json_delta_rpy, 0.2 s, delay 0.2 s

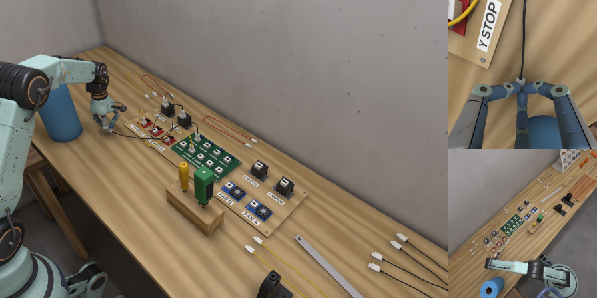R 449 305 888, -1 2 -100, -100 4 1, 4, tips 0 -12 141, 9 5 140, -7 4 139. Base. Camera 61 -661 1679, 55 48 -69, 68 -73 4

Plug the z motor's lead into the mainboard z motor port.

{"arm": {"position": {"x": 0.8, "y": -0.1, "z": 2.5}, "rotation": {"roll": 1.0, "pitch": 1.3, "yaw": -8.2}, "grip": 0.22, "thumb": {"thumb_x": 0.0, "thumb_y": -2.8, "thumb_z": 1.0}, "index": {"index_x": 3.0, "index_y": 1.5, "index_z": 1.7}, "middle": {"middle_x": -4.0, "middle_y": 1.9, "middle_z": 1.5}}}
